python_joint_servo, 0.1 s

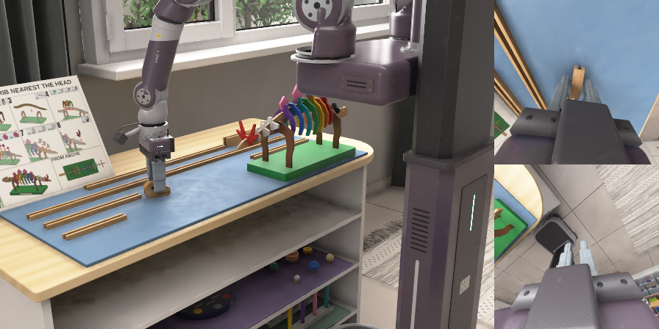R joints 71 -10 52 109 0 28 -43, 145 -439 1009, 0 0 -100, -47 -88 0, 16. L joints 23 55 41 65 0 19 -134, 433 350 775, 0 0 -100, -94 34 0, 32. Torso joints 780. Base. Camera -695 1192 1280, 66 -68 -31, -72 -69 -2
right.servo_j([1.246, -0.174, 0.913, 1.906, -0.003, 0.497, -0.755])
right.gripper.move(0.016)
left.servo_j([0.409, 0.961, 0.714, 1.135, 0.005, 0.328, -2.332])
left.gripper.move(0.032)
torso.move(0.780)
base.move(0.000, 0.000, 0.000)

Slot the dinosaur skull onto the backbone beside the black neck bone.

left.servo_j([0.409, 0.960, 0.714, 1.136, 0.003, 0.329, -2.330])
left.gripper.move(0.000)
